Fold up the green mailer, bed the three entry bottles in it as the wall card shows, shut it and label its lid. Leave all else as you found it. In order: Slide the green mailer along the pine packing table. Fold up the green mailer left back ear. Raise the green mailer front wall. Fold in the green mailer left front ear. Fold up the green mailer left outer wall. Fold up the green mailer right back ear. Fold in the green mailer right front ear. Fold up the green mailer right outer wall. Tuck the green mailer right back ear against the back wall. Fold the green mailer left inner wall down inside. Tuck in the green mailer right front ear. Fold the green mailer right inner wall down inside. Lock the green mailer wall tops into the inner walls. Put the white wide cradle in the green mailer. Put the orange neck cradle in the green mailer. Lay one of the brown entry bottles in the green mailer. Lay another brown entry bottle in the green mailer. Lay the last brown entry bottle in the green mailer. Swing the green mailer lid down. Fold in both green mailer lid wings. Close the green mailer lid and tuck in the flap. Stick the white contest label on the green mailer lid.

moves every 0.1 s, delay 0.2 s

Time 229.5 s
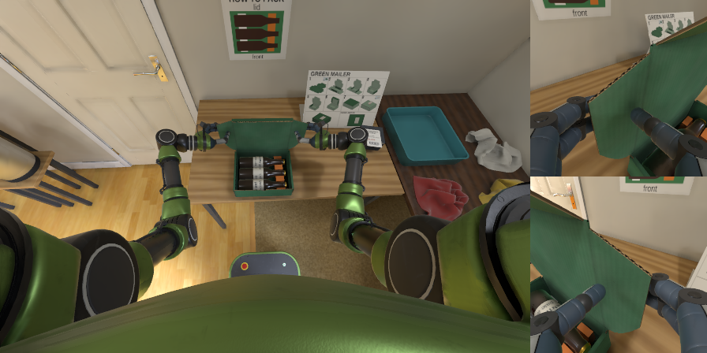C564 R543669391441537572576495565030t500479646i512522647m488531647e571649279 L457670388554537576580505440024t500520645i512478647m488478647e442648274

Rt500506500 Lt500495500i500506499m500501499
Rt500506500 Lt500495500i500506499
Rt500506500 Lt500495500i500505500m500498500
Rt500506500 Lt500495500i500504500
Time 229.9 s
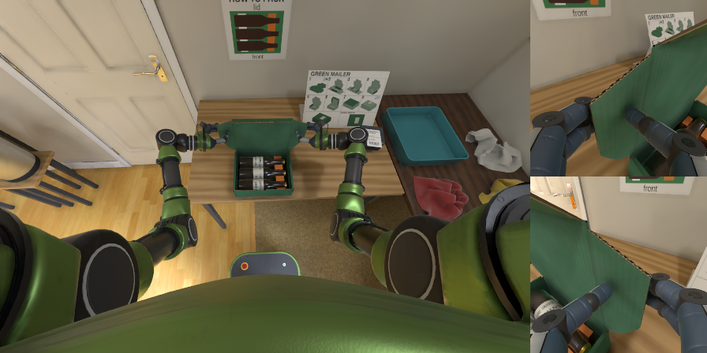C564 R543669391441537572576495565023t500487646i512523647m488531647e571649279 L457670388554537576580505440013t500514645i512485646m488481646e442648274

Rt500506500 Lt500495498i500504499m500504499
Rt500504498i500497499m500496499 Lt500484491i500514494m500515495
Rt500513493i500488497m500487497 Lt500474483i500522488m500523490
Rt500522486i500479493m500478494 Lt500474483i500523488m500523490
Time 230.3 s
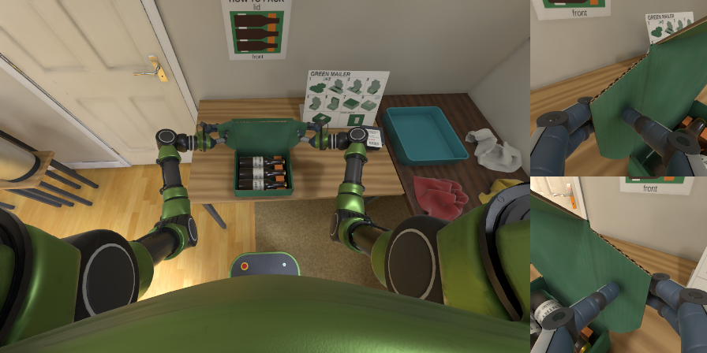C564 R543669391441537572576495565016t500493645i512523647m488530647e571649279 L457670388554537575580505440006t500509644i512488646m488483646e442648274

Rt500525482i500475490m500475491 Lt500476485
Rt500520486m500480493 Lt500478487i500522489
Rt500520487i500477490m500481493 Lm500518492
hold
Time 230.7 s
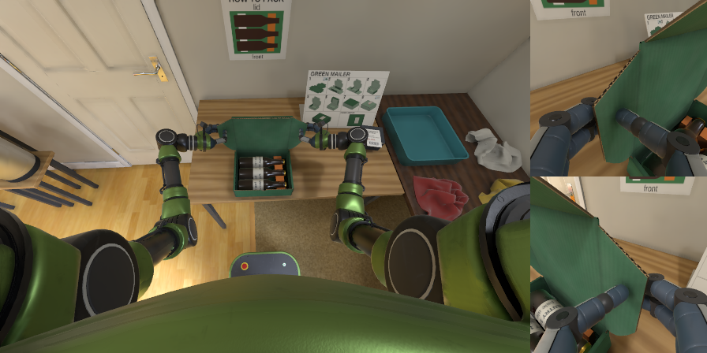C564 R542669391441537572576495565000t500502640i512517645m488520645e571648279 L457670389555537575580505440000t500505641i512491645m488488644e442648274

Ri500477490
hold
Li500522488
hold
R500502498501502500500 L502501496501498501500
R496503484503507499500 L507502485503492502500
R491504469505513498500 L513503471505485503500
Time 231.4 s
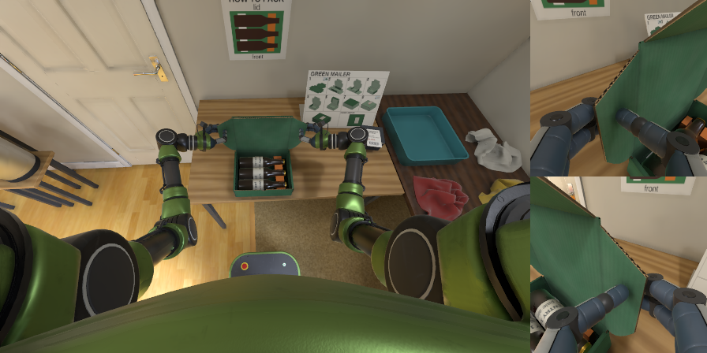C564 R543669391441537572576495565000t500502640i512516646m488519645e571648279 L457670388554537575580505440000t500505641i512491645m488489644e442648274

R485506455507518499500t500520487i500476489m500481493 L519505459507478502500t500479488i500523487
R481509450507522500500 L523508455507474499500
R476512452507526505500t500517489i500475488 L527511457508472495500
R472515456507528510500 L529513461508472491500
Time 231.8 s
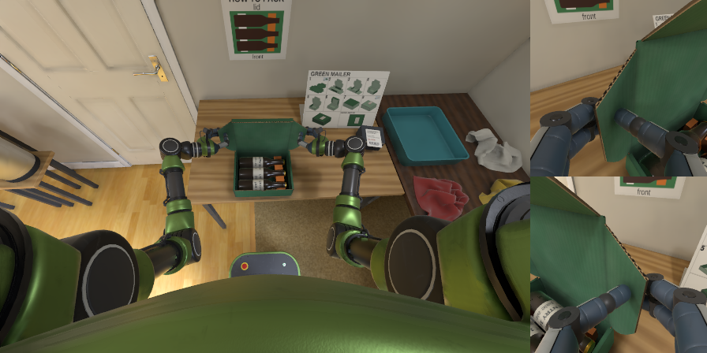C564 R539670380455532583586490550000t500505639i512517646m488519645e565654258 L460670379536532587590510459000t500503641i512491645m488488644e449654254

R470519459508528516500 L530517464509473486500
R472522462508525519500 L527519466509476483500
R482520471505518514500 L520517475507483486500
R492515482502509508500t500520486i500473488m500484494
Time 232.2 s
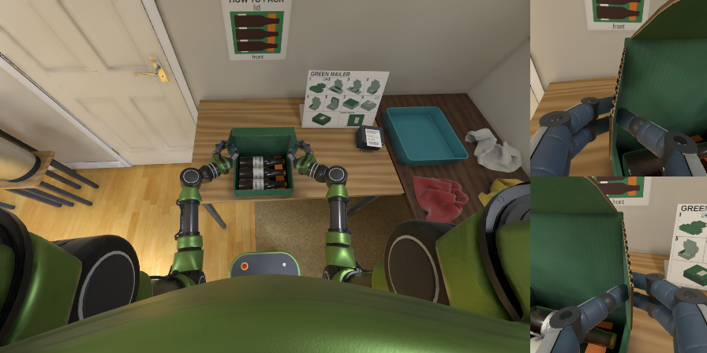C563 R530674368480519596598500520000t500503641i512517645m488517644e562654233 L468674368511520597599500489000t500504642i512491644m488490644e452654230

hold
L504503501
R499506498
hold
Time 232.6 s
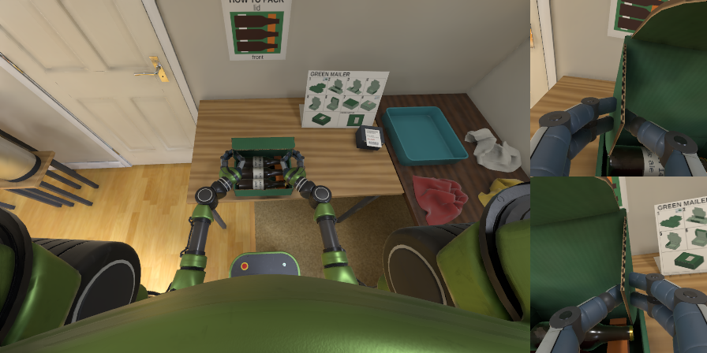C563 R529676364488515598599507511000t500502642i512517645m488517645e563653228 L470676364503515599600493498000t500505642i512492643m488490644e451653225

R500510493501499500500 L504507497501501500500
R500519485504499501500 L504515488504501500500
R501528477507498501500 L504524479507502500500
R502534473509498502500 L504530475509502500500
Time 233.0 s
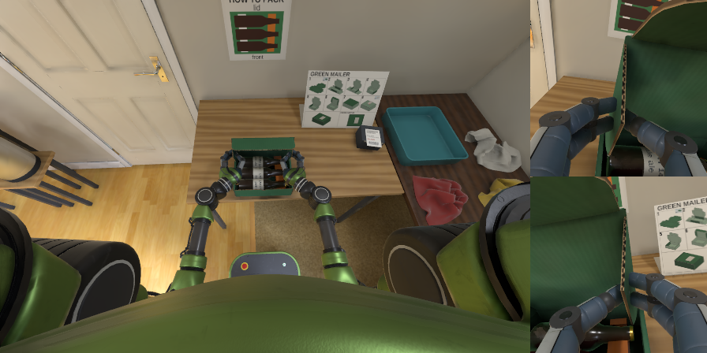C564 R529677363488513598599507511000t500502642i512517645m488517645e564652227 L470677362504513599600493497000t500505642i512492643m488490644e451653224

R503537475510497501500 L504533476510503500500
R503539478510497500500 L503535479511503501500
R503540482511496499500t500521484i500475489 L502537481512504502500
R503542485512496498500 L502539484513504503500
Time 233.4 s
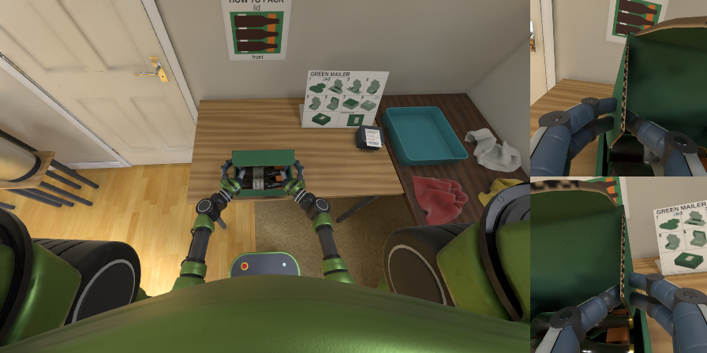C563 R529687355486501599599506514000t500502642i512516645m488517645e563652225 L470687354506502600600494494000t500505642i512492643m488490644e451652221

R503535489510497498500 L502533489511503502500
R503523494506498499500 L502522494
L503510498502501501500
R501505499i500477491m500485494 Li500520490m500517491
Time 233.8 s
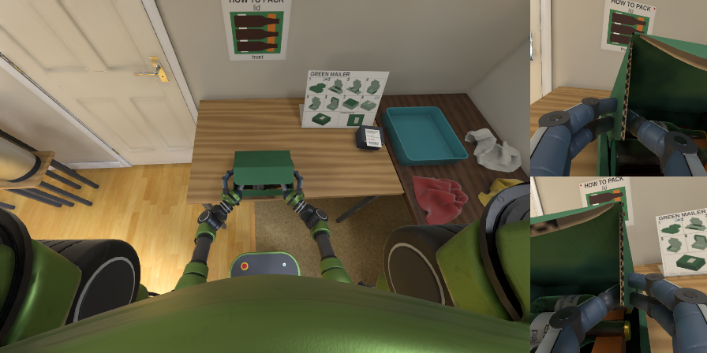C564 R530698350483488598598503517000t500502642i512516644m488517645e562653231 L469697349509488599599497490000t500505642i512492643m488490644e452653226

hold
hold
Lt500484491i500516494m500513494
Lt500494497i500506498m500504498
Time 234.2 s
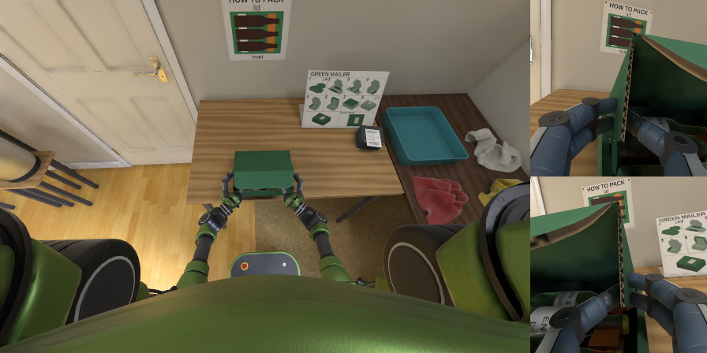C564 R530698350483488598598503518000t500502642i512516644m488517645e562653232 L469697349510488599599498490000t500506643i512492643m488490644e452653226

Lt500501500i500499500m500499500
Lt500502500i500498500m500498500
Lt500503500i500498500m500497500
Lt500504500i500497500m500496500
Rt500522483 Lt500509501i500493502m500494501
Lt500509502i500490503m500494501
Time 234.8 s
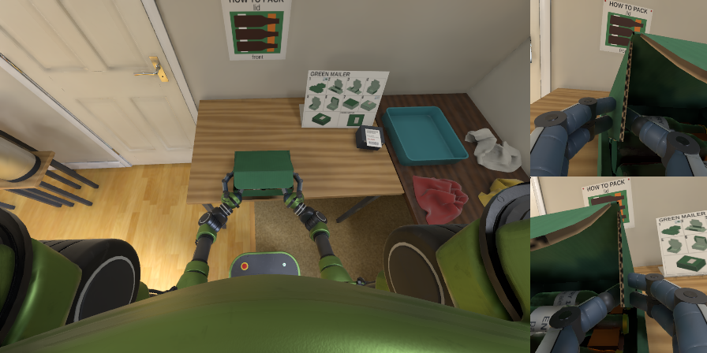C564 R530698350483488598598503518000t500502642i512516644m488517645e562653231 L470697349510489599599498490003t500508643i512489643m488486645e452653226

Lt500508502i500493503m500497502
Li500498501m500499501
L501501497
L500503483i500501500
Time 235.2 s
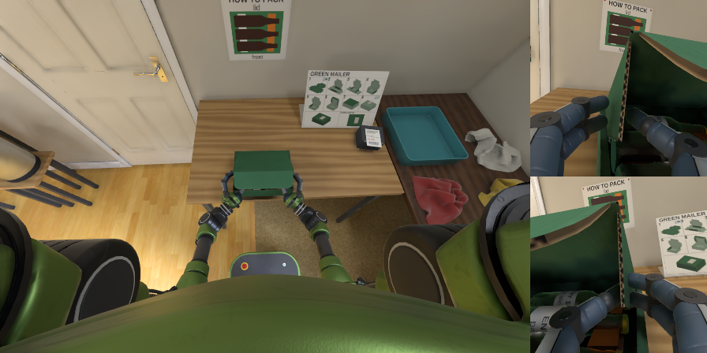C564 R530698350483488598598503518000t500502642i512516644m488517645e562653231 L470698349510489599599498490021t500518645i512480646m488481647e452653226

L499504466499500500500t500501500
L499502456493502502500
L501497456486504505500
L505493465478506508500
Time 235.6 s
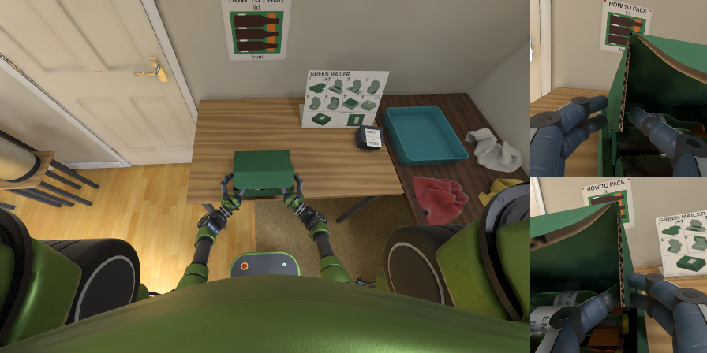C564 R530698350483488598598503518000t500502642i512516644m488517645e562653231 L469698341511491599599498489021t500520645i512481646m488481647e453652218

L508491473471507510500
L508489480467507512500
L506485481465506512500
L503477479464505512500
